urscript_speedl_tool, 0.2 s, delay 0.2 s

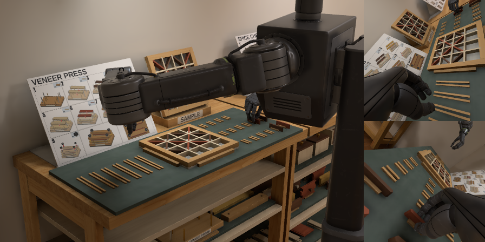R 280 674 1835, -16 99 2, -72 -10 -69, 8, tips 13 29 105, 19 50 105, 4 48 104, -8 33 56, -18 33 51. L -150 541 1382, 0 100 0, -2 0 -100, 13, tips 13 -27 105, 20 -52 106, 5 -52 105, -8 -34 56, -18 -33 50. Base. Camera 705, 0 35 94, 100 0 0

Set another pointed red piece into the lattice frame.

speedl(in_tool([0.000, 0.000, 0.000, 0.00, 0.00, 0.00]), a=5) # right
rq_move(255) # right
set_thumb([-0.002, 0.023, -0.006]) # right
set_index([-0.003, -0.005, 0.000]) # right
set_middle([0.000, -0.010, 0.002]) # right
set_ring([0.000, 0.000, 0.000]) # right
set_little([0.000, 0.000, 0.000]) # right
speedl(in_tool([0.000, 0.000, 0.000, 0.00, 0.00, 0.00]), a=5) # left
rq_move(214) # left
set_thumb([0.000, 0.000, 0.000]) # left
set_index([0.000, 0.000, 0.000]) # left
set_middle([0.000, 0.000, 0.000]) # left
set_ring([0.000, 0.000, 0.000]) # left
set_little([0.000, 0.000, 0.000]) # left
set_base([0.000, 0.000, 0.00])
